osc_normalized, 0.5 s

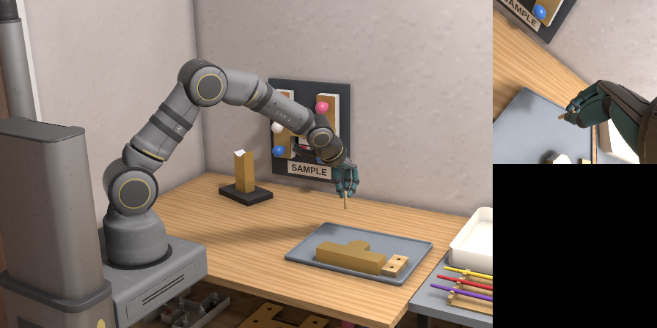R 546 -246 139, 0 0 -100, 97 -23 0, 2, tips 13 31 104, 18 45 105, 3 46 105. Base. Camera -860 -980 759, 76 56 -32, 58 -81 -5

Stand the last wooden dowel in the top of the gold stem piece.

[0.238, 0.691, 0.134, 0.003, 0.008, 0.083, 0.99, 0.000, 0.000, 0.000, 0.000, 0.000, 0.000, 0.000, 0.000, 0.000, 0.000, 0.000, 0.000]
